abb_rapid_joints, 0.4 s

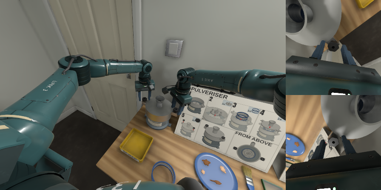R joints 102 -3 -122 54 -59 71 98, 558 15 156, 1 1 -100, 76 65 1, 48. L joints 96 30 -107 67 101 -79 -114, 579 215 157, 0 0 -100, -51 86 0, 48. Torso joints 380. Base. Camera 110 33 562, 74 30 -60, 38 -92 0
T_ROB_R: MoveAbsJ [101.9,-3.4,-122.4,54.1,-59.5,71.0,98.3], vmax, fine, tool0;
T_ROB_R: g_MoveTo 48.2;
T_ROB_L: MoveAbsJ [96.1,30.4,-107.4,67.4,100.6,-78.8,-114.0], vmax, fine, tool0;
T_ROB_L: g_MoveTo 48.2;
Set_torso [380.0];
Set_base [0.0,0.0,0.0];

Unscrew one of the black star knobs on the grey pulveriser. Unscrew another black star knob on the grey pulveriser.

T_ROB_R: MoveAbsJ [103.7,-5.0,-127.2,53.6,-53.9,69.0,145.4], vmax, fine, tool0;
T_ROB_R: g_MoveTo 8.2;
T_ROB_L: MoveAbsJ [94.1,31.0,-103.9,67.5,97.9,-80.2,-162.5], vmax, fine, tool0;
T_ROB_L: g_MoveTo 8.2;
Set_torso [381.4];
Set_base [-0.2,-0.1,0.0];
